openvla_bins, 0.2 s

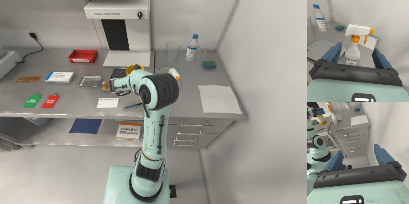R 330 400 220, 9 -47 88, 100 4 -8, 94. L 37 -105 662, 92 -14 36, 33 76 -56, 94. Camera 649, 0 -60 -80

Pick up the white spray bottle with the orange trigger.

128 128 128 128 128 128 255 150 127 137 128 128 128 228
